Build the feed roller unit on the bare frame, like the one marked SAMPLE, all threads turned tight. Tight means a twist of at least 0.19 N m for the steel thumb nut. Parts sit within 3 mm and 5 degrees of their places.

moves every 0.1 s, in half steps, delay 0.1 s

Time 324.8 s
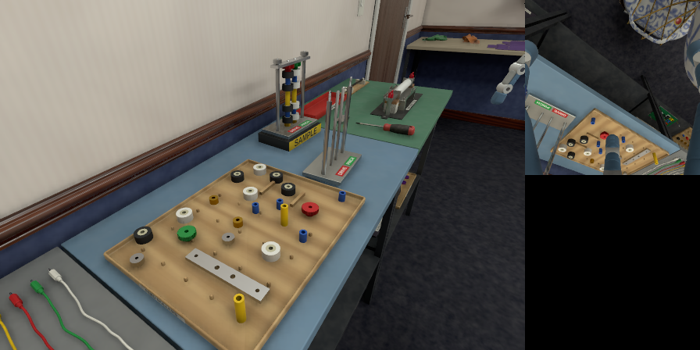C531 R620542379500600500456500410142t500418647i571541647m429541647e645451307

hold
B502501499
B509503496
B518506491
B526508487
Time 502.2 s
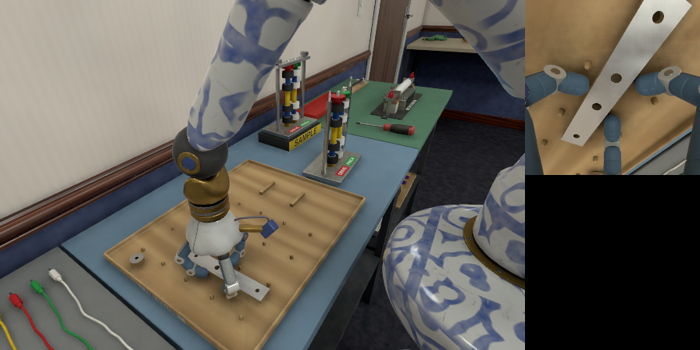C531 R472607338500600500443500418047t500468632i527516632m473516633e520479325

hold
hold
Rt500502500i498499500m503499500
Rt500504500i496498500m505498500
hold
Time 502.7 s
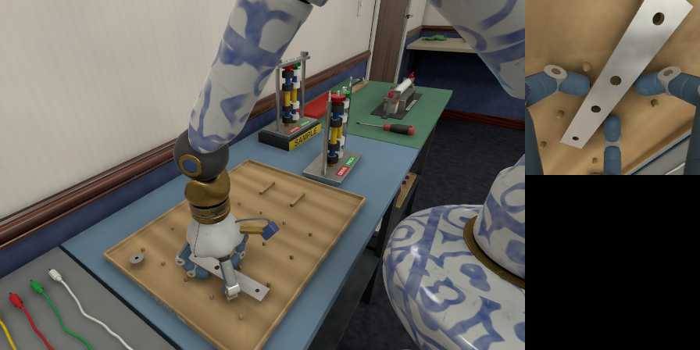C531 R472607338500600500443500418045t500469632i526515632m474515633e520479325

Ri496498500m504497500
Ri496498500m504497500
Ri496497500m504497500
Ri496497500m500499500
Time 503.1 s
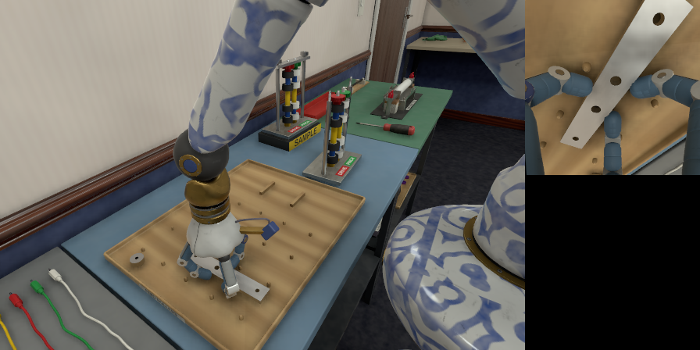C531 R472607338500600500443500418037t500471633i522513633m478513633e520480325

Ri496497500m499500500
Ri496497500
Ri495497500
Ri495496500
Ri497497499
Rt500505499i496497497m504497498
Rt500508497i493495494m508495495
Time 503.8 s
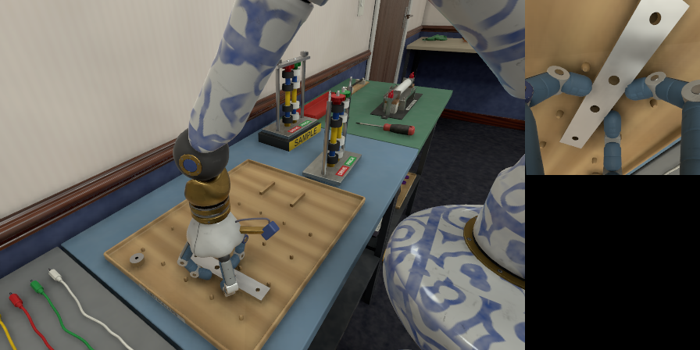C531 R473607338500600500443500418034t500471633i517511634m478513633e520479325

Rt500510496i490493493m511494494
Ri492492494m508494496
R500498500t500509496m504495498
R500492500i496491496m503494498
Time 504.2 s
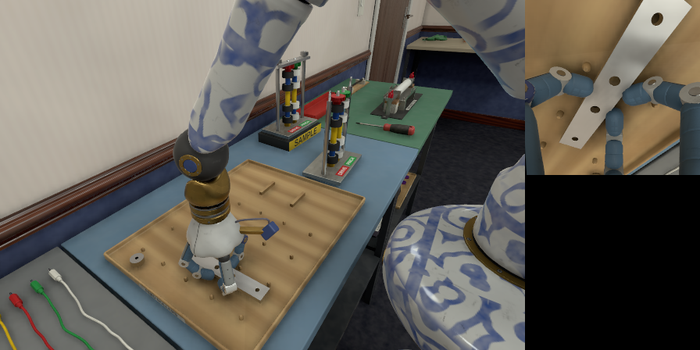C531 R472608338500600500443500418027t500472633i513512631m484512631e520480325

R500486500i497491496m503494497
R500482500
R501480502
R501474502
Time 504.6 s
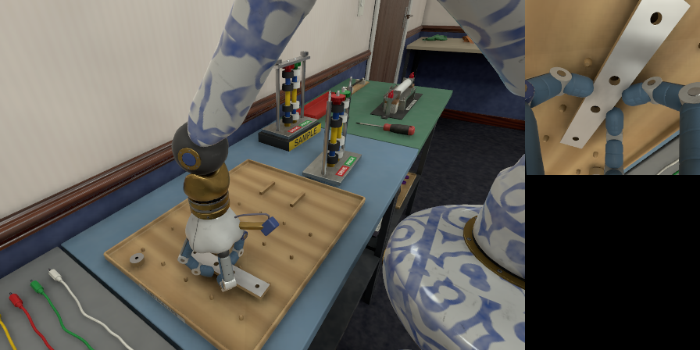C531 R472605338500600500443500418027t500472633i512512632m484512631e521478325

R500474500t500509495i498490496m502493497
R500484500
hold
R500498500
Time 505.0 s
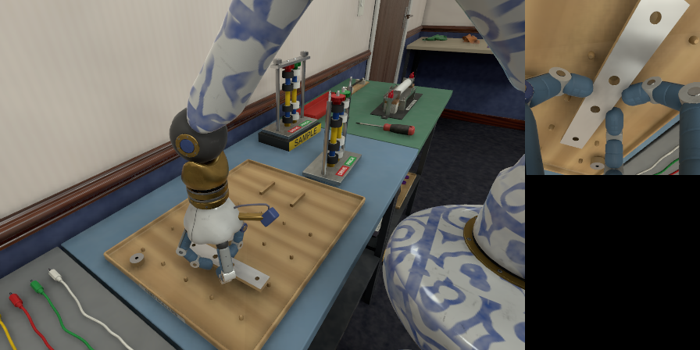C531 R472601338500600500443500418027t500472632i513511632m484512631e524476325

hold
R501496502i499490496m501493497
R505478511
R513458521500502500500
R521446532500514500500t500510495i500490497m500493498
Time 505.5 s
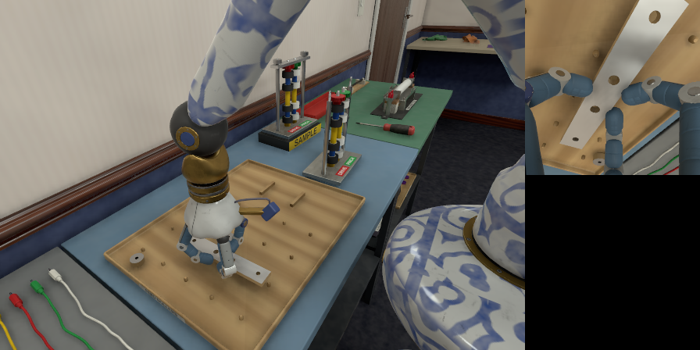C531 R473597339500600500443500418027t500472633i513511631m484511631e525474325

R526440543500526500500
R529438550500532500500
R532442554499532498500
R531444556499532498500
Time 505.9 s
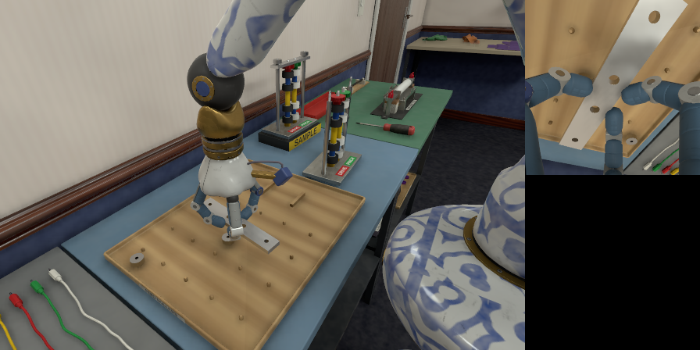C531 R478586347499600500430500428027t500472632i513511632m484511631e534467327

R533446558500532500500m499493498
R535448558500532500500e536480501
R535452558500532500500
R534454560500532500500
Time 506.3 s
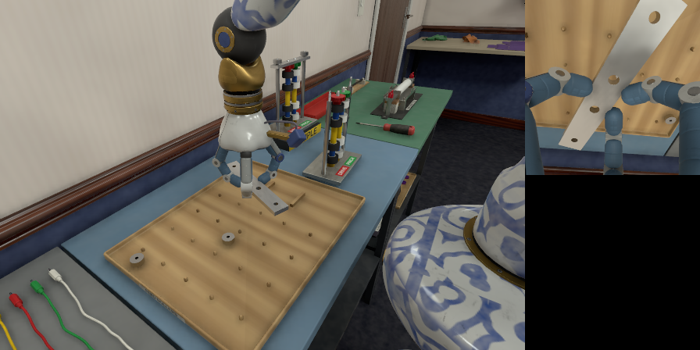C531 R487573361499600499413499450027t500471633i513511632m484511631e543462329

R535456561500532500500
R536456563500532500500
R537458564502532499500
R537462564502532499500
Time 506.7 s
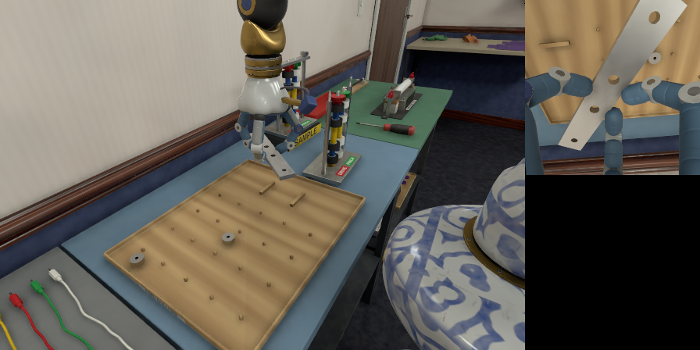C531 R495563374498600499404498472027t500471633i513511632m484511631e550459331

R539464566500532500500
R539464566500532500500
R539466566500532500500
R540470568500532500500
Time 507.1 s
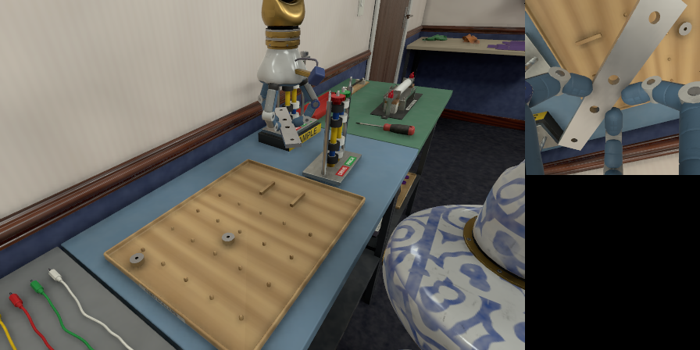C531 R503556387498600500400498493027t500471633i513511632m484511631e554457333

R541472569502532499500
R541474569502532499500
R541476569500532500500
R541478569500532500500
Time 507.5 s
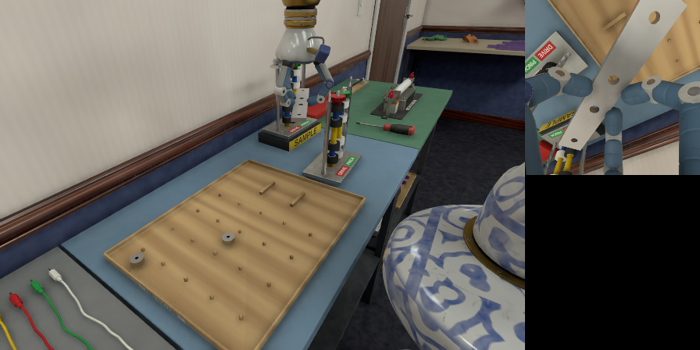C531 R513550403498600500402498521027t500471633i513511632m484511631e555458337

R542480571500532500500
R542484571501532502500
R543488572503532500500
R542490574502530499500t500511494m499493499e482520536
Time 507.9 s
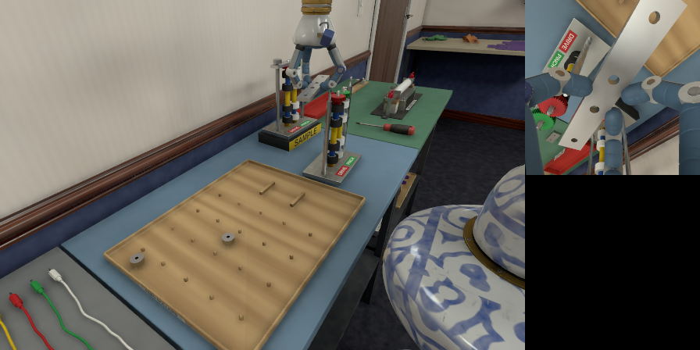C531 R523546419497600501410497544027t500471633i513511632m484511631e553460344

R540494572502526499500
R534504560501514502500
R528508544501504502500
R515506524
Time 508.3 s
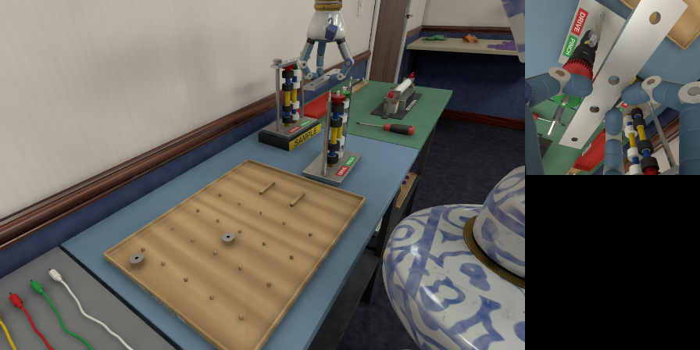C531 R531545433497600501418497557027t500472632i513511632m484511631e551465353

hold
R500498500
hold
hold
hold
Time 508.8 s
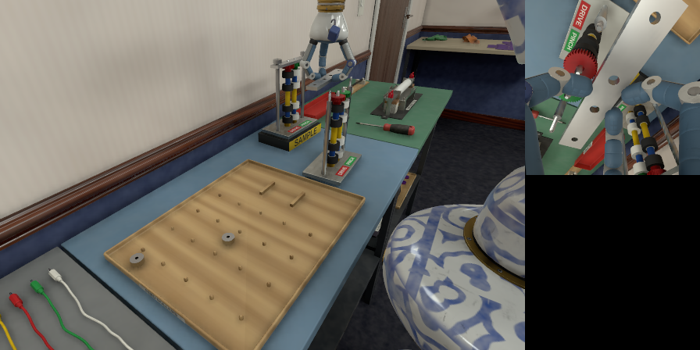C531 R532546435497600502418497557027t500472632i513511632m484511631e551466355

R517500503
R532500506500500503500
R540500508
R539502506500498503500
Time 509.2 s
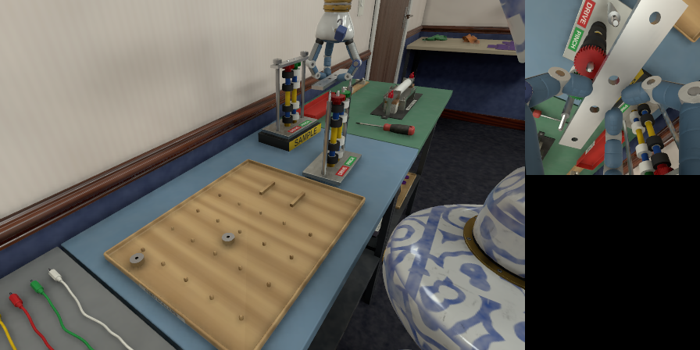C531 R536546435497600502418496557027t500472632i513511632m484511631e552466356

R526508505500498503500
R512512503
R503512500
R499508498
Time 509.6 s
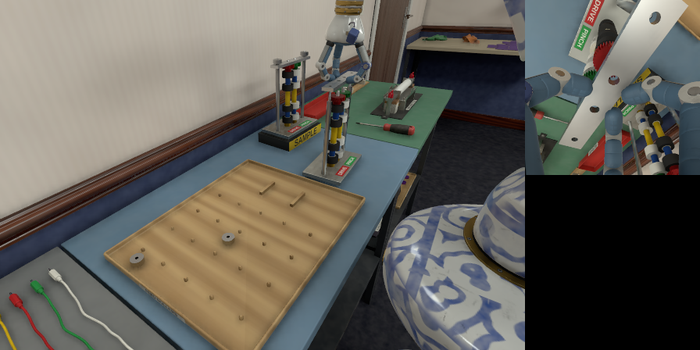C531 R542548436495600502417495556027t500472632i513511632m484511631e554465357

R500506500
R500506500
R500504500
hold
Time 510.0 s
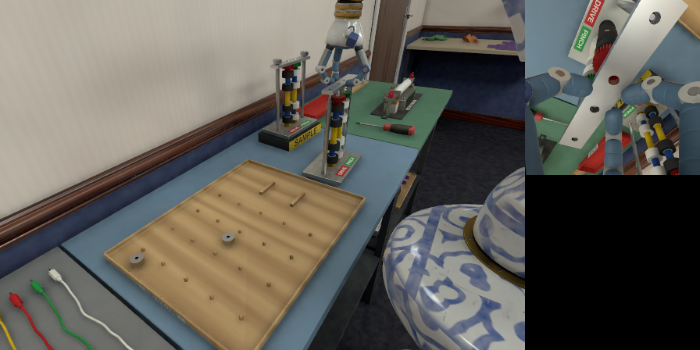C531 R542550436495600502417495556027t500472632i513511632m484511632e554466357

hold
R500508500
R500518500
R500522500
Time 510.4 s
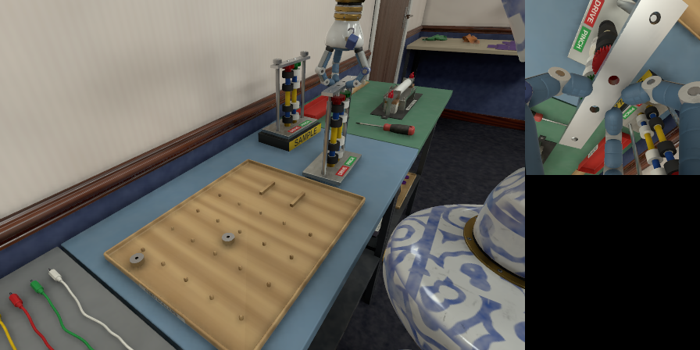C531 R542551436495600502417495556027t500472632i513511632m484511632e554466357

R500518500
R500510500
hold
hold
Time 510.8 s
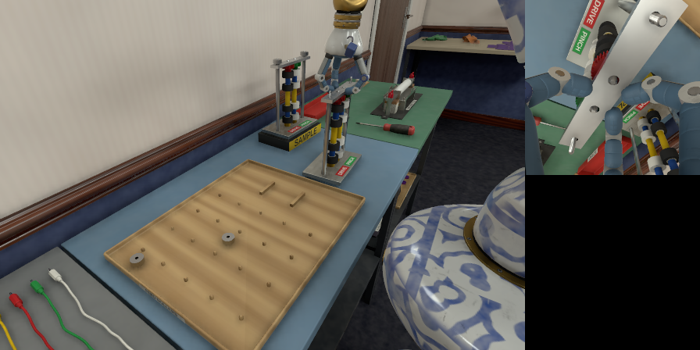C531 R542555436495600502417495556027t500471632i513511632m484511632e553466358

hold
R500500500t500506497i499496499m500497499
Rt500499500i499500500m501500500
Rt500499501i501500500m499500500
Rt500499503i502501500m498501500
Rt500499503i503501500m497501500
Rt500498504i503502500m497501500
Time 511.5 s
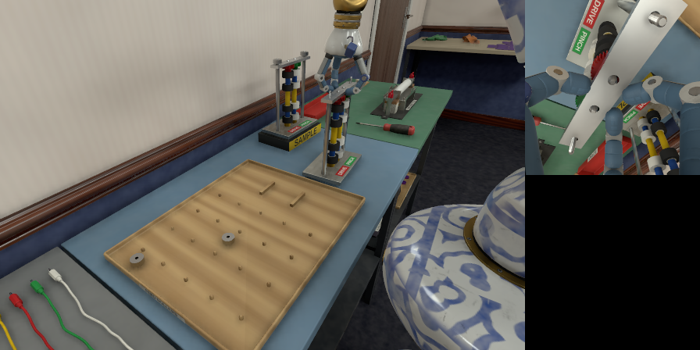C531 R542555436495600502417495556030t500469634i514512632m483512632e553466358

Rt500495505i509504500m491504500
Rt500495504i512505501m491504501
Rt500496501i511503501
Rt500500498
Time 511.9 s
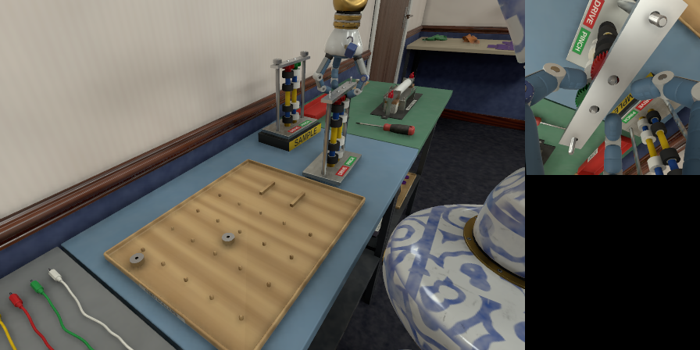C531 R542555436495600502417495556046t500464640i524516632m475515632e553466358

R500486500t500502497
R500464500t500503496m499500501
R492452489500496500500t500503496
R475452469499488498500
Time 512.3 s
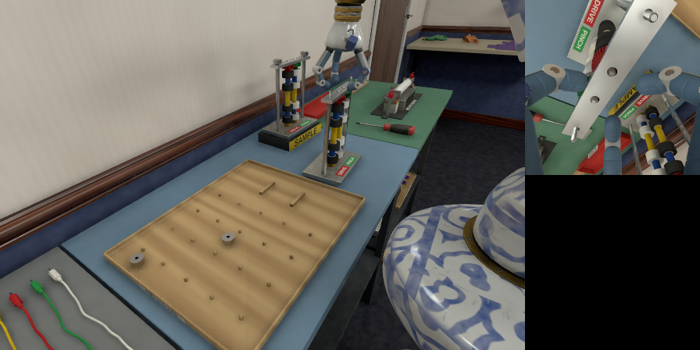C531 R541550436495600502417495556049t500466636i528516633m472516633e554466357

R461462457499478498500
R457478452500470500500
R459490451500466500500
R459496451499464498500
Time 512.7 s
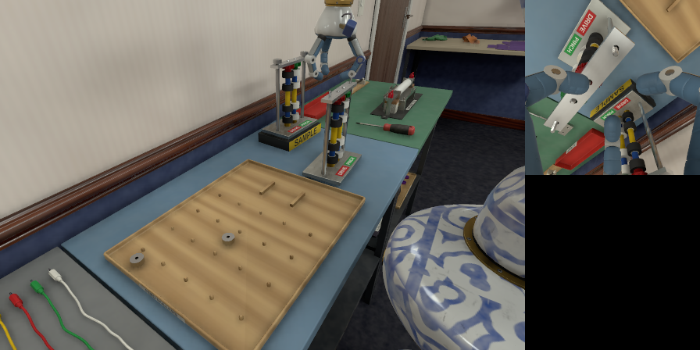C531 R534543428495600501410495543048t500468634i528516633m472516633e556462350

R456504450499464498500
R457508452500464500500
R460510452500464500500
R460514452499464498500e493498480
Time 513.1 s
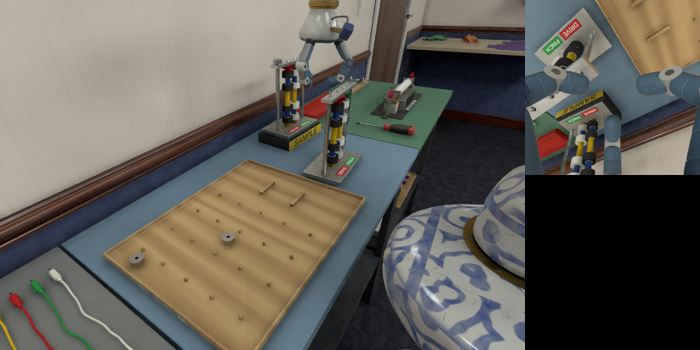C531 R524544416496600500401496514048t500468634i528516633m472516633e557459345

R458518454499464498500e490500483
R458520454500464500500
R461522454500464500500
R461524454500464500500
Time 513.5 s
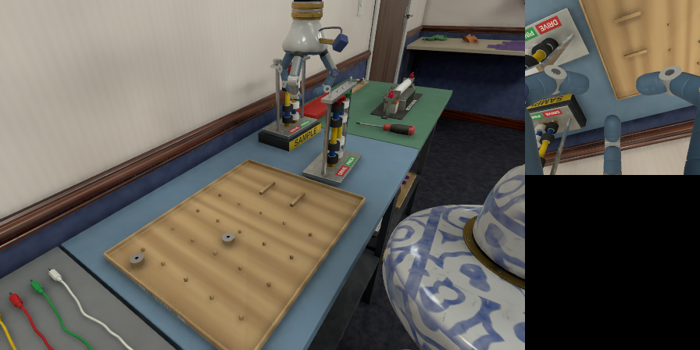C531 R515548406497600499401497486048t500468634i528516633m472516633e555459341

R462526456500464500500
R462528456500464500500
R464530457500464500500
R464530457500464500500
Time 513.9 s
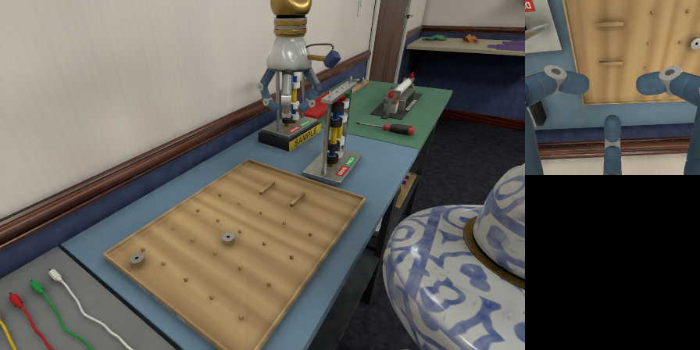C531 R506554397498600498408498460048t500468634i528516633m472516633e554459339

R464532457500464500500
R465534459500466500500
R465534459500466500500
R465534459500464500500
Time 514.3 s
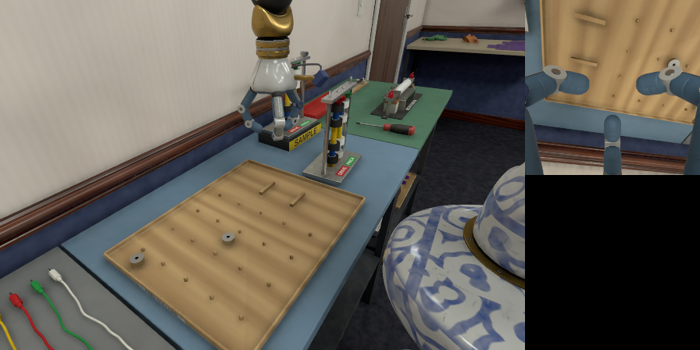C531 R498562388499600498422498437048t500468634i528516633m472516633e550460338

R466536460500464500500
R467538462500464500500
R467538462501464502500
R468540459501464502500
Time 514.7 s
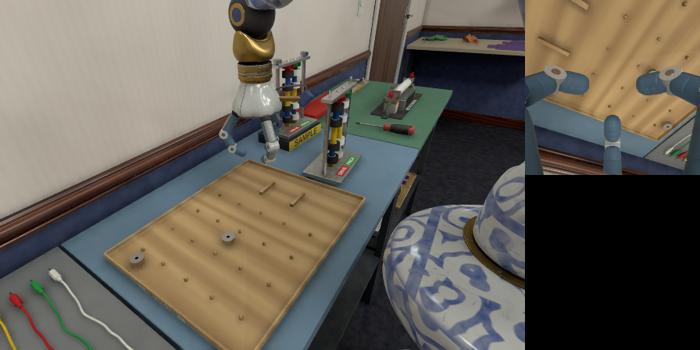C531 R490570379500600498442499418048t500468634i528516633m472516633e545462338

R467540462501464502500
R468540464500466500500
R468542464500464500500
R468544464501464502500e468520494
